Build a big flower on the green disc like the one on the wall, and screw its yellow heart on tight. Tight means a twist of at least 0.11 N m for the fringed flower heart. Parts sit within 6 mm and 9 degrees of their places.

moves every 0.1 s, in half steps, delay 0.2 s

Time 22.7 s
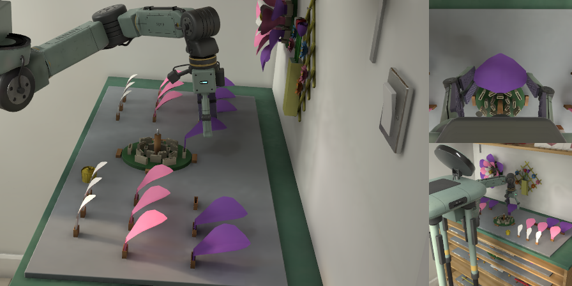C522 R509646630514599500501500400093e442606696

hold
R500504500502500502500
R500508500
R500510498502500502500
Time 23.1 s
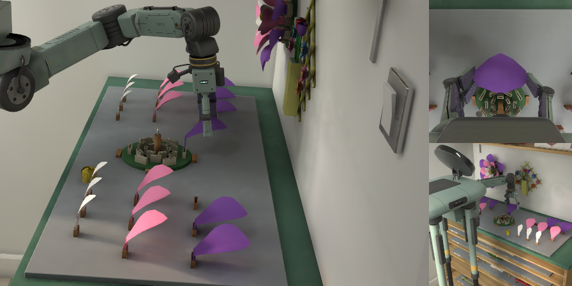C522 R509646630514599501501500400093e442606696

R500514500
R500518500
R500522500
R500518500
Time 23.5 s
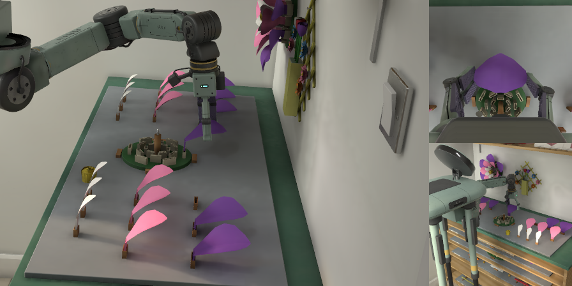C522 R509649630513599501501501400093e442607695

R500514500
hold
R500502500
hold
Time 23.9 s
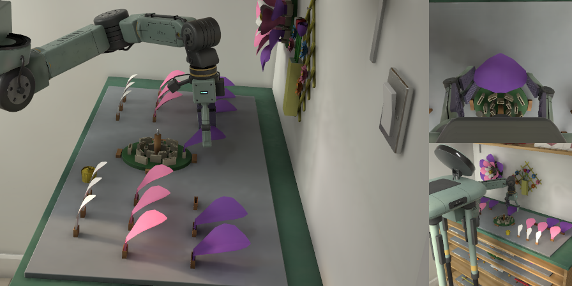C522 R509652630513599501501501400093e443609696

hold
R500500500500500500509
hold
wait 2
R500492500
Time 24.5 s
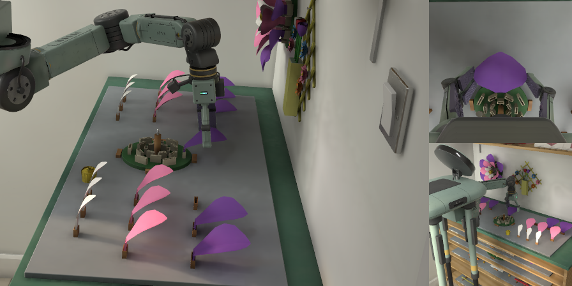C522 R509652630513599501501501400099e443609696

R500478500
R500468492e502480492
R500466478e510474482
R505474454e527476469
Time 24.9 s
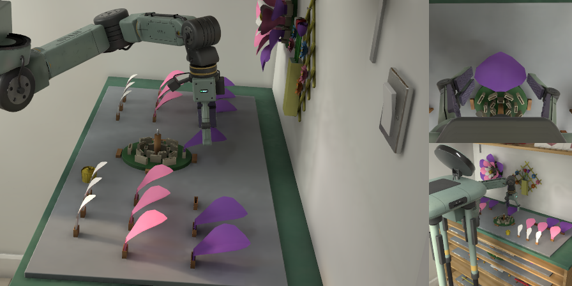C522 R509649630513599501501501400102e443607695

R509486426500500502500e545482453
R514498396e559484435
R517500374498500502500e568484417
R517500364e570488405
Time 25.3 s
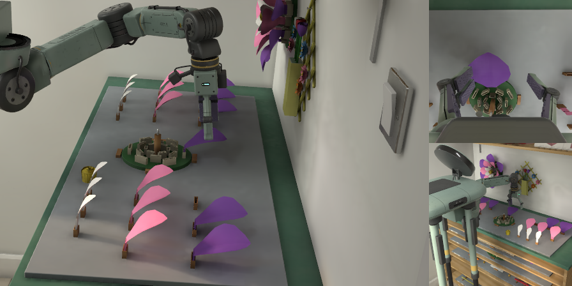C522 R510644618512599501501501400102e451603685

R517500366e564490399
R517502364500500500500e558492391
R517504362e552496383
R517506362498500502500e544502381
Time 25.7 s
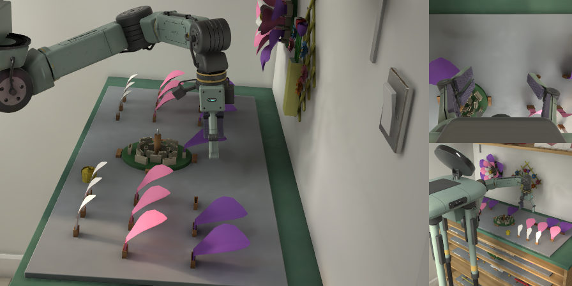C522 R514645590511599501501501400102e465600664

R517510364e537506377
R517512372e526508381
R514512386e516510392
R512508412498500500500e508508414
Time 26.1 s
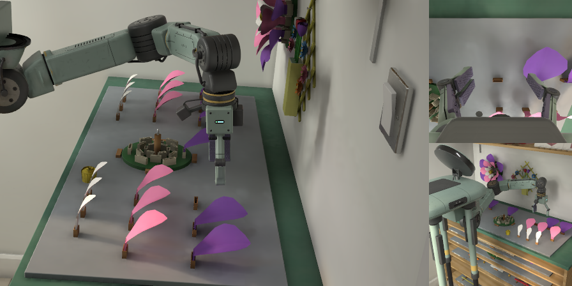C522 R517646564509600501501501400102e472600643

R507506442
R505504470
R504502490
R502500498
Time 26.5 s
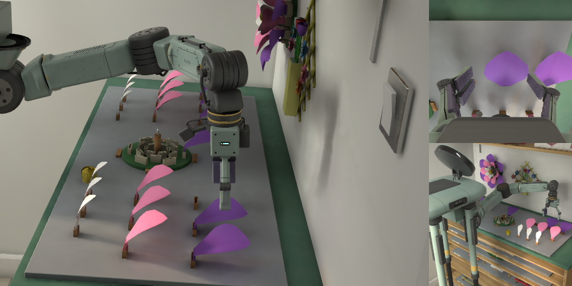C522 R519647545508600501501501400102e474602624

hold
hold
R500520500
R500536500500500502497
